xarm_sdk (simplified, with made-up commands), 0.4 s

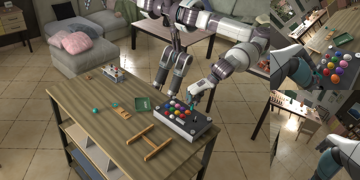R 419 -459 1312, -1 0 -100, 90 -44 -1, 119, tips 21 -14 152, 30 130 154, 6 130 155. L 527 643 1060, 1 -1 -100, -90 43 -1, 1, tips 22 -42 153, 25 -72 155, 9 -55 79. Base. Camera 1390 1165 1862, -52 -61 -60, -76 65 0
right.set_servo_cartesian([418.7, -458.8, 1312.1, -179.6, -0.1, 64.1])
right.set_gripper_position(850)
right.move_thumb(21.3, -13.6, 151.9)
right.move_index(29.9, 129.6, 153.6)
right.move_middle(5.7, 130.3, 154.5)
left.set_servo_cartesian([526.6, 643.3, 1060.0, -179.3, -0.4, -115.6])
left.set_gripper_position(8)
left.move_thumb(21.6, -41.9, 152.7)
left.move_index(24.9, -71.5, 154.9)
left.move_middle(8.8, -55.4, 78.8)
base.move(0.0, 0.0, 0.0)

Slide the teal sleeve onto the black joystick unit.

right.set_servo_cartesian([419.1, -458.7, 1312.6, -179.6, 0.0, 64.1])
right.move_thumb(21.3, -13.5, 151.9)
right.move_index(30.0, 129.5, 153.6)
left.set_servo_cartesian([525.1, 680.4, 1040.4, -179.7, 0.3, -115.1])
left.set_gripper_position(0)
left.move_thumb(23.6, -50.9, 150.7)
left.move_index(26.1, -62.5, 151.9)
left.move_middle(8.8, -55.5, 78.8)
base.move(0.1, 0.0, 0.0)
